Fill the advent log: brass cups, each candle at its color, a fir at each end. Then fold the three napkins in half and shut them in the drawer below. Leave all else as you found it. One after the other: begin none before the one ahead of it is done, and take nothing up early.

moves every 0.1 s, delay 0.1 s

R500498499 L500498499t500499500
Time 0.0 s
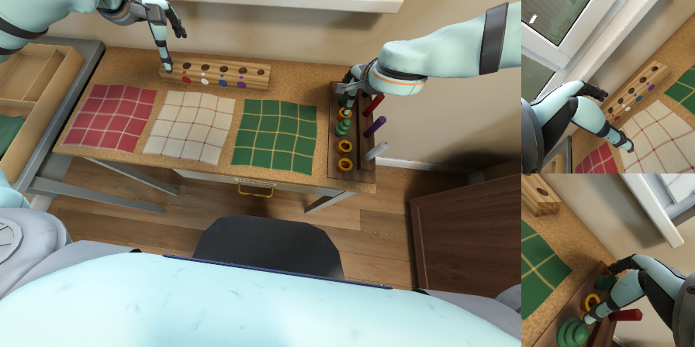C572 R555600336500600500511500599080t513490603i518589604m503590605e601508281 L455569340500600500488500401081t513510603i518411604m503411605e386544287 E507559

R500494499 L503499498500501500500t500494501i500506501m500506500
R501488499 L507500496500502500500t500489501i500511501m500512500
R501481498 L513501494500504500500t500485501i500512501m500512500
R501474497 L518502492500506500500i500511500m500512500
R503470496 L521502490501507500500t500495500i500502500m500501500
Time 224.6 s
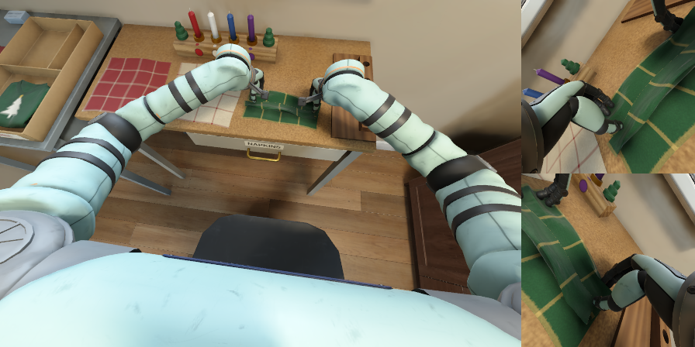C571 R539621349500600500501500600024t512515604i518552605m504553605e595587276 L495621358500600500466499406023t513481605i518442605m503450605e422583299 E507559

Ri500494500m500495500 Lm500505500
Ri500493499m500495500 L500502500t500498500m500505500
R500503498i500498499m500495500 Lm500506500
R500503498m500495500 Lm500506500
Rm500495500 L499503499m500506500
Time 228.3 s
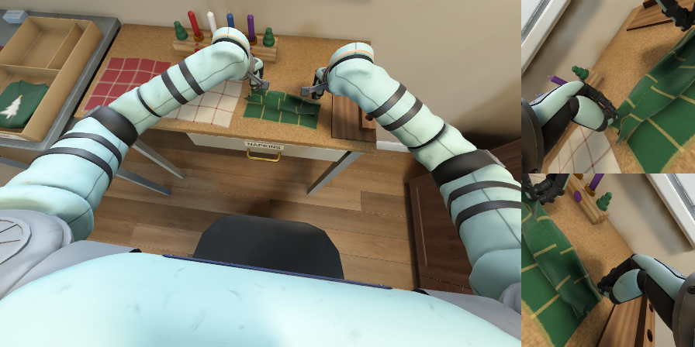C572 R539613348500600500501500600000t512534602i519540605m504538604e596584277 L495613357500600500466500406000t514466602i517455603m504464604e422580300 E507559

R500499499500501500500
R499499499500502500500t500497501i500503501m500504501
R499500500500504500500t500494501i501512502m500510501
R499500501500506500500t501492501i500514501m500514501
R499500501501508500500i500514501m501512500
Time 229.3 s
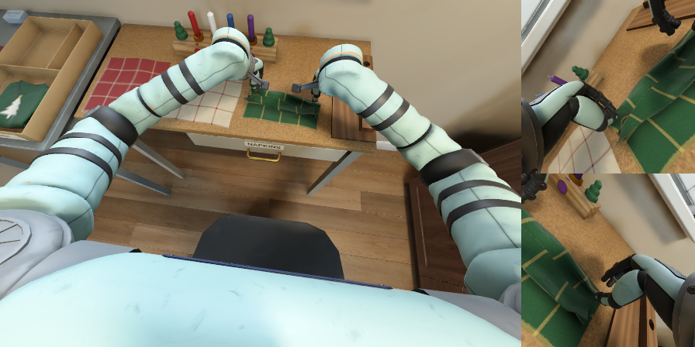C572 R539614349500600501517499599021t513523604i518556605m504556605e591586278 L495613357500600500466500406000t514466602i517455603m504464604e422580300 E507559

hold
hold
R500500499
R500502499
R500504499
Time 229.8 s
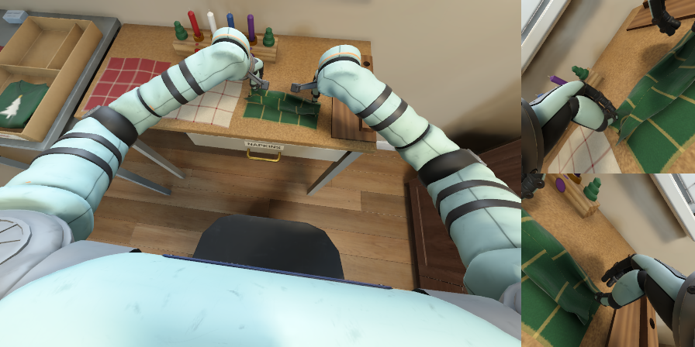C572 R539614349500600500518500598021t513522604i518556605m504556605e591586278 L495613357500600500466500406000t514466602i517455603m504464604e422580300 E507559

R500506499
R500508499
R500508499
R500506498
R500505499
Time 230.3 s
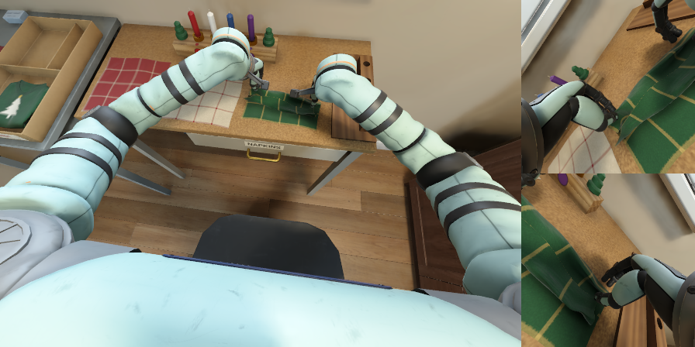C572 R539619349500600500518500598021t513522604i518556605m504556605e591587277 L495613357500600500466500406000t514466602i517455603m504464604e422580300 E507559

R500503499
R500501499
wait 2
Ri500501500
Rt500504500i500498500m500499500
Rt501509498i500495499m500498499
Rt501510498i500494499m500497499
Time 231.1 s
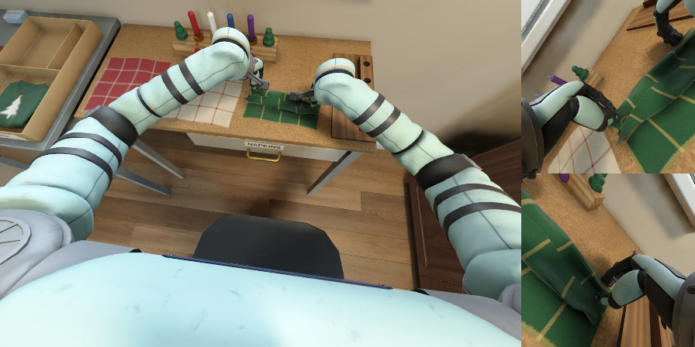C572 R539621349500600500518500598020t513523604i518556605m504556605e591588277 L495613357500600500466500406000t514466602i517455603m504464604e422580300 E507559

Rt500502501i500498501m500496501
Rt499499502i500498501m500497501
Rt499499502i500498501m500497501
Rt500503500i500495500m500495500
Rt500505500i500495500m500495500
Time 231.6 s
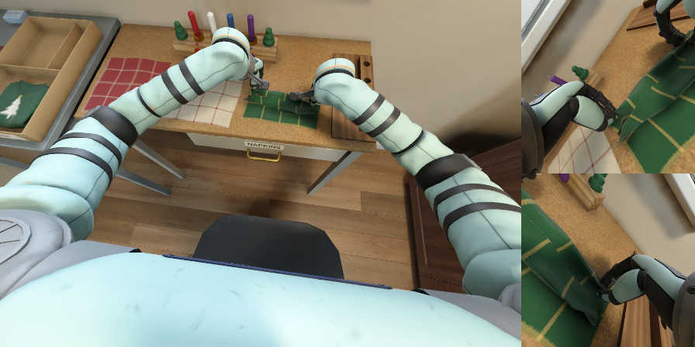C572 R539621349500600500518500598010t513528605i518551605m504552605e591588277 L495613357500600500466500406000t514466602i517455603m504464604e422580300 E507559

Rt500505500i500494500m500495500
Rt500505500i500494500m500495500
Rt500505500i500494499m500495500
Rt500506500i500493499m500494500
Rt500507499m500494499
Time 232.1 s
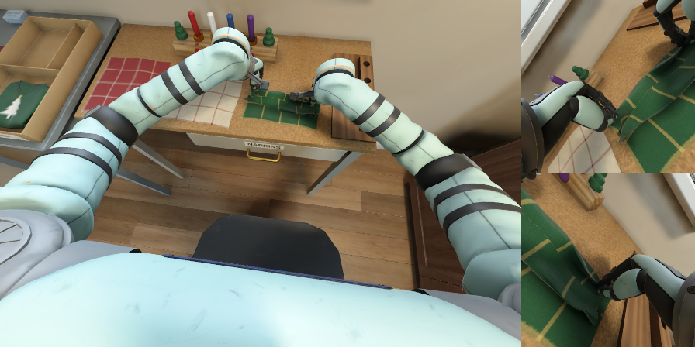C572 R539621349500600500518500598000t513533605i518545606m504545606e591588277 L495613357500600500466500406000t514466602i517455603m504464604e422580300 E507559

Ri499496499m500498499
Rt500511497i499492497m500495498
Rt501516495i498490496m500494497
Rt501516495i498489496
Rt501516495
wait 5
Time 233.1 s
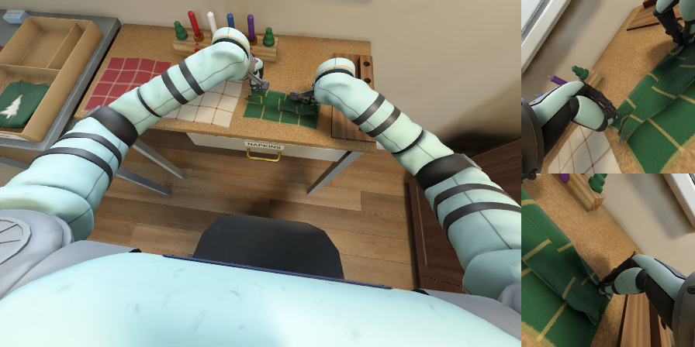C572 R539620349500600500518500598000t512535606i517544606m502542606e591588277 L495613357500600500466500406000t514466602i517455603m504464604e422580300 E507559

R500497499
R500495499
R500493499
R500491498
R500490499
R500490499
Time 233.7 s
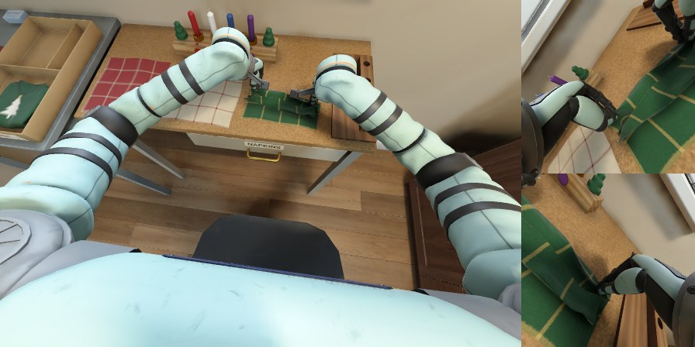C572 R539618349500600500518500598000t512535606i517544606m502542606e591587277 L495613357500600500466500406000t514466602i517455603m504464604e422580300 E507559

R500491499
R500492499
R500494499
R500495499
hold
